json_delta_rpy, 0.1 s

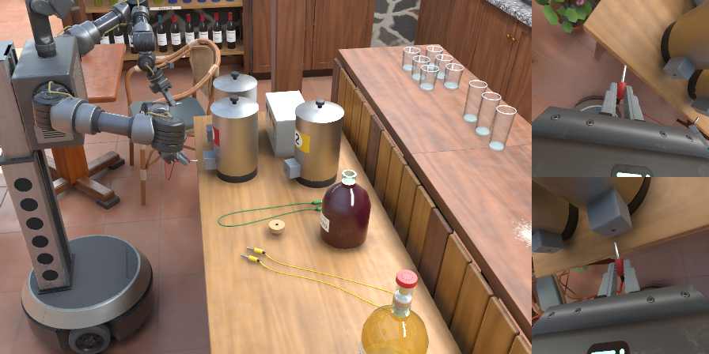R 473 -117 70, 53 25 -81, -8 -94 -34, 13. L 459 242 140, 40 -8 -91, 33 -92 22, 14. Base. Camera 387 -1900 1180, 18 81 -56, 98 -22 0

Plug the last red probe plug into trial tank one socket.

{"right": {"position": {"x": 4.1, "y": -0.3, "z": -0.6}, "rotation": {"roll": 0.0, "pitch": 0.0, "yaw": 0.2}, "grip": 0.00}, "left": {"grip": 0.00}}
